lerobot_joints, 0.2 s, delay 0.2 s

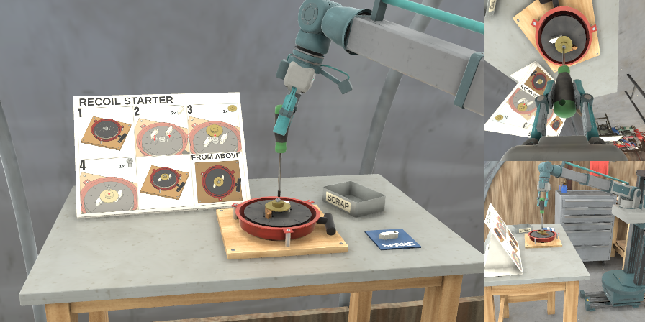R joints -27 103 226 218 11 -90 -38, 858 465 1107, 11 28 -95, -92 39 0, 32. Torso joints 624. Camera -147 705 1341, 95 -14 -29, -15 -99 1
{"j1.pos": -27.2, "j2.pos": 103.4, "j3.pos": 225.8, "j4.pos": 218.0, "j5.pos": 11.3, "j6.pos": -89.9, "j7.pos": -38.2, "grip.pos": 33, "t1.pos": 623.9}

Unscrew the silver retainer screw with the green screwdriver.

{"j1.pos": -32.5, "j2.pos": 103.5, "j3.pos": 223.2, "j4.pos": 215.7, "j5.pos": -9.5, "j6.pos": -88.5, "j7.pos": 31.9, "grip.pos": 24, "t1.pos": 624.0}
